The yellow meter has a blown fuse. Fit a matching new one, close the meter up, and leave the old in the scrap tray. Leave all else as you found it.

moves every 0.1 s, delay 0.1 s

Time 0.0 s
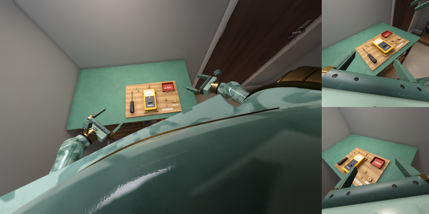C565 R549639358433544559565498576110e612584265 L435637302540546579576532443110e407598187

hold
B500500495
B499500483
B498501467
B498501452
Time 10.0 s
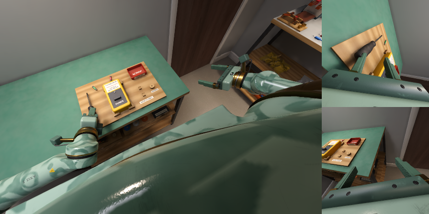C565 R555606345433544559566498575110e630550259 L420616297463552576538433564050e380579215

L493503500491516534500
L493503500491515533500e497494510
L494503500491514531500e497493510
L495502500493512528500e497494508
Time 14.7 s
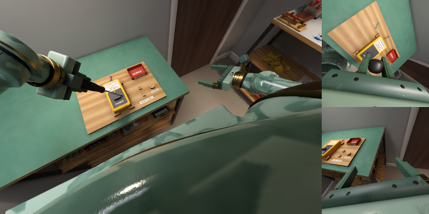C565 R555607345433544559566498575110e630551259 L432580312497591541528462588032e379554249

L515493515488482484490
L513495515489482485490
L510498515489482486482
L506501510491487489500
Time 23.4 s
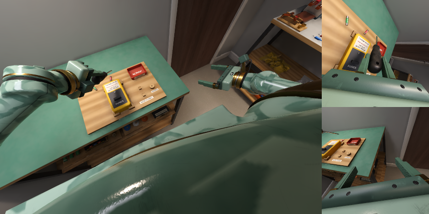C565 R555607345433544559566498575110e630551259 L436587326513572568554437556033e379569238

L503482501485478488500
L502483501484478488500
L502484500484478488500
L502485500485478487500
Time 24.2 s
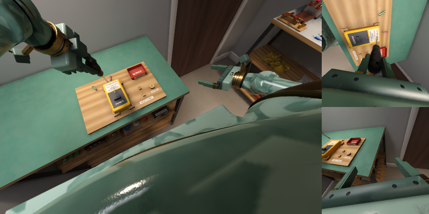C565 R555607345433544559566498575110e630551259 L438575327509594533481469593033e384548259

L503496500486480488500
L503500500487482490500
L502504499491487492500
L501507499495492495500
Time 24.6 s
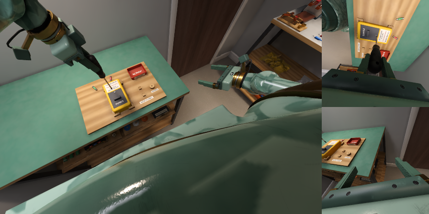C566 R555607345433544559566498575110e630551259 L440574327519597517451494587033e386541263

L500507499497496498500
L500505500
L500503500
hold
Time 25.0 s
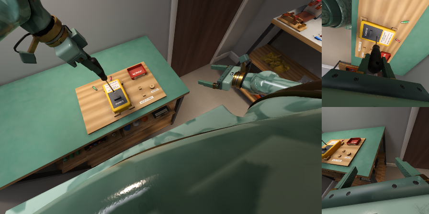C566 R555607345433544559566498575110e630551259 L440577327521597514447499585033e386542263

hold
hold
hold
L498501504
L496504507
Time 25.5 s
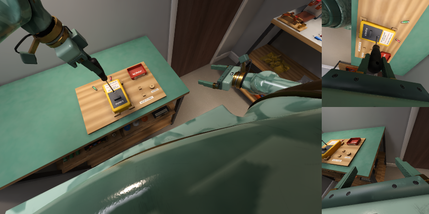C565 R555607345433544559566498575110e629551259 L440577327521597514447499585033e386542263

L497504505
L500503501
L501503499
L500503499
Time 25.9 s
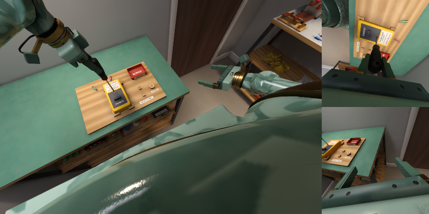C565 R555607345433544559566498575110e630551259 L439579329521597514447499585033e387544264

L499503500
L500502500
L500502500500500500500
hold
hold
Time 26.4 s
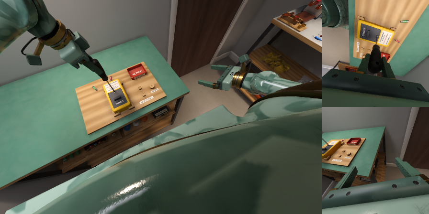C565 R555607345433544559566498575110e629551260 L439580329521597514447499585033e387545264

L500502500500500500508
hold
L500502499498500502500
L500501499497500505500
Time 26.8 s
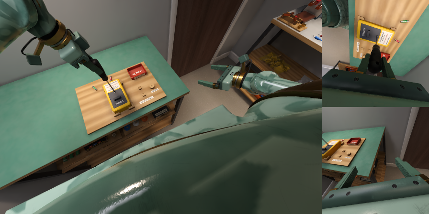C565 R555607345433544559566498575110e629551260 L439580329521597514447499585033e387545264

L499501500495500508508
L499501500493500510500
L499501499493500511500
L500501499495500509500
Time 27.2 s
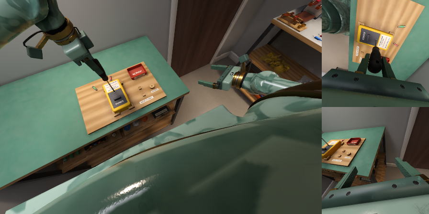C565 R555607345433544559566498575110e629551260 L439580329510599506447500585033e390540268

L500500500496500507500
L499500500497500505500
hold
hold
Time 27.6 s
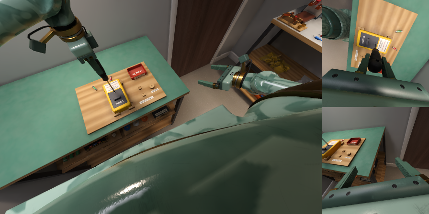C565 R555607345433544559566498575110e629551259 L439580329500600500447500585033e394535272

L500500499500500500490
hold
L500501500
L500503500500497500500
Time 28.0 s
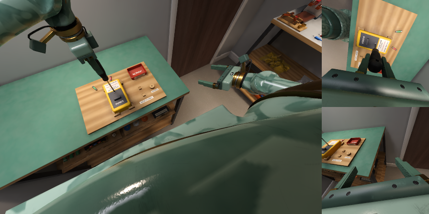C565 R555607345433544559566498575110e629551259 L439580329500600500447500585032e394535272

L500503500500477500500
L499503500500456500500
L499503500500447500500
L499503501500445500500
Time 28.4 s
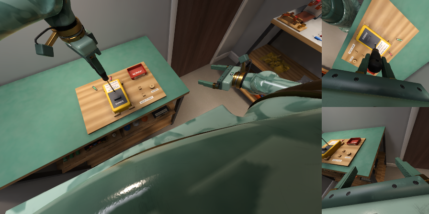C565 R555607345433544559566498575110e629551260 L438580329500600500416500554032e394532272

L499503501499445500500
L499503500500445500500e501486499
L499503500500444501500
L498503500500444500500
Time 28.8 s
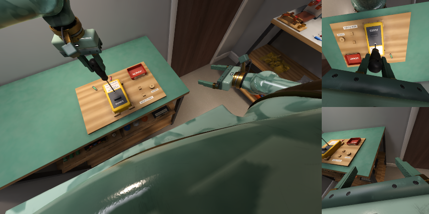C565 R555607345433544559566498575110e629551260 L438580329500600500403500475032e395524271

L498503499500445500500
L499503499500444501500
L499503499500445501500
L499503499500445501500
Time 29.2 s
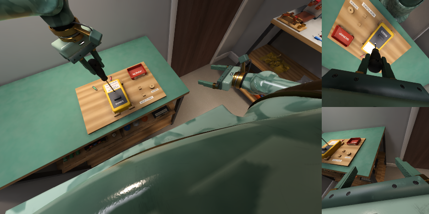C565 R555607345433544559566498575110e629551260 L438580329501600500454500411032e396516271

L499503499500444501500
L499503499500448501500
L499503499500468501500
L499503500500488501500
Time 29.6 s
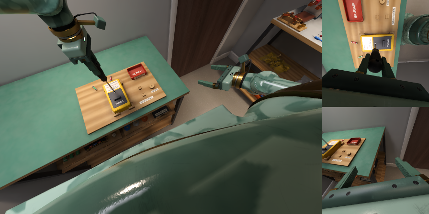C565 R555607345433544559566498575110e629551260 L438580329501600500528500404032e399508270

hold
hold
L499497500
L499492500500504501500
L499492500500524501500
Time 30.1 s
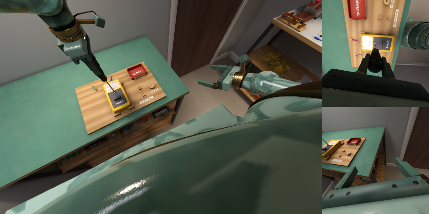C565 R555607345433544559566498575110e629551259 L438580328501600500533500405032e399507270

L500496500500545500500
L500499501500554499500
L500500501500555500500
L501500500500554500500
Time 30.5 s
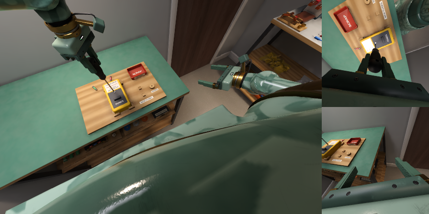C565 R555607345433544559566498575110e629551259 L438578329500600500476500403032e397512270

L501500500500556500500
L501500500500556500500
L501500500500556500500
L501499500500555500500
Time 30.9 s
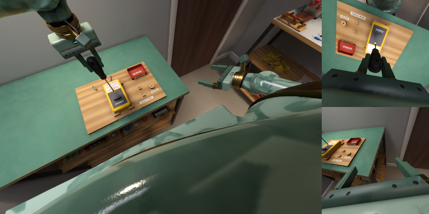C565 R555607345433544559566498575110e629551259 L438578329500600500412500453032e395520271

L500499499500555500500
L500500499500555500500e499521502
L501500499500555500500
L501500499500555500500
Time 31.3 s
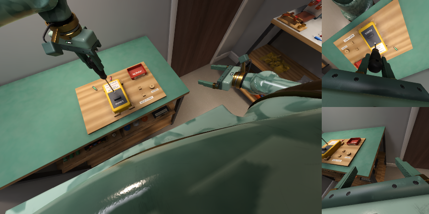C565 R555607345433544559566498575110e629551259 L438578329500600500406500535032e394528271

L501500499500555500500
L501500499500555500500
L500500499500556500500e503520502
L500500499500555500500
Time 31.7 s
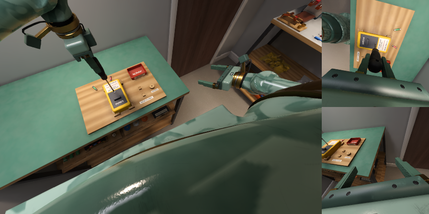C565 R555607345433544559566498575110e629551259 L438578329500600500464500593032e395536272

L500500499500555500500
L500499498500555500500e505519501
L500499498500555500500e504514501
L499500499500555500500e501505500
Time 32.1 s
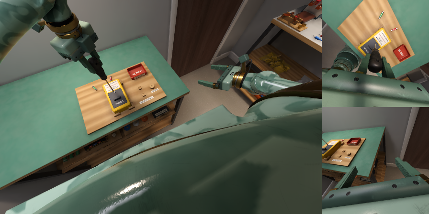C565 R555607345433544559566498575110e630551259 L438578328500600500547500588032e397544273

L499500500500556500500e499499499
L499499500500555500500e499500499
L499499499501554500500e500502500
L500500499500556499500e500502499
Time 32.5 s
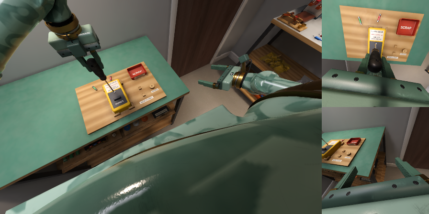C565 R555607345433544559566498575110e630551259 L438578328500600500597500525032e397545273

L499499500500556499500e500501500
L499499501500555500500e500501500
L499500500500556500500e500500500
L500499500500555500500
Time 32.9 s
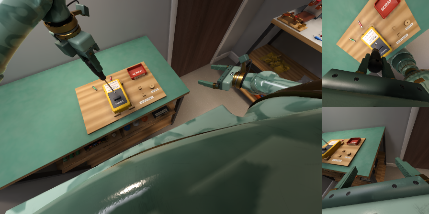C565 R555607345433544559566498575110e630551259 L437578328500600500583500444032e397546272

L500499500500551500500
L500500500500532500500
L500500500500511500500
hold
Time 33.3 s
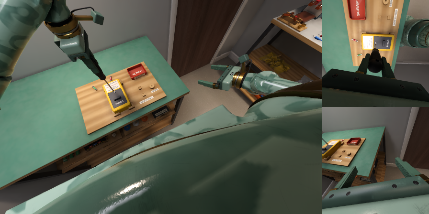C566 R555607345433544559566498575110e629551259 L437578329500600500527500404032e399549273

hold
L501501500
L502504499
L502506499
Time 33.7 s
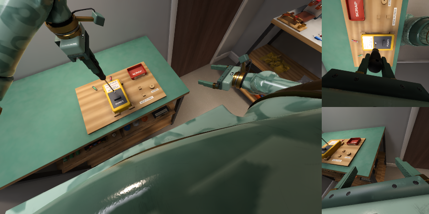C565 R555607345433544559566498575110e630551259 L438579329500600500526500403032e399550273

L501506499500496499500
L500503499500477500500
L500502499500456500500
L500502499499446500500
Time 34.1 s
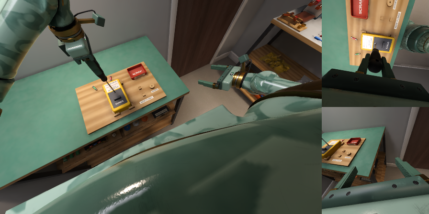C565 R555607345433544559566498575110e629551260 L438580329500600501548500412032e398550273

L501502499499444500500
L501502499499444500500
L501502499499444500500
L501502499499444500500e497485499
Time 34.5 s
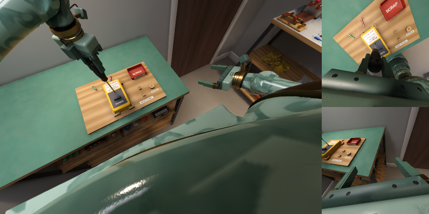C565 R555607345433544559566498575110e629551260 L438580328500600501597500477032e395542272

L501502499499444500500
L501502499499444500500
L501502499499444500500
L501502500499444500500
